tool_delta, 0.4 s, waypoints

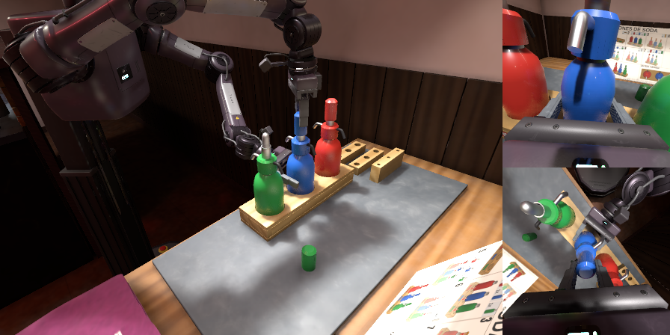R 107 304 706, 0 100 0, -8 0 100, 32. L 109 482 702, 77 20 -60, -61 0 -79, 78. Base. Camera 585, -4 53 85, 100 8 0

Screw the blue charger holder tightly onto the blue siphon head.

R500499500500500506489 L500500500500500500484 B500500500
